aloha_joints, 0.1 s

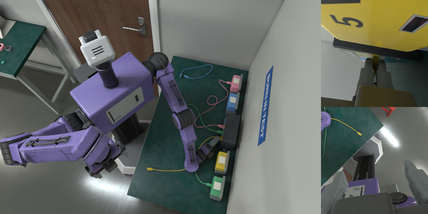R joints 163 35 61 84 29 -153 110, 378 -195 630, 0 0 -100, 0 -100 0, 94. L joints 78 -14 2 55 58 125 -156, 484 323 59, -2 100 0, -1 0 -100, 8. Torso joints 824. Base. Camera 625 -149 1381, -35 25 -90, 65 76 -5
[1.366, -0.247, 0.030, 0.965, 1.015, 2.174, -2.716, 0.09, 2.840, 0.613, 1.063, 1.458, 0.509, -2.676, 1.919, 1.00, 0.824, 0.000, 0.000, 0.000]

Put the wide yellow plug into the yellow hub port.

[1.373, -0.247, 0.038, 0.976, 1.016, 2.172, -2.702, 0.33, 2.842, 0.614, 1.062, 1.459, 0.510, -2.677, 1.919, 1.00, 0.824, 0.000, 0.000, 0.000]
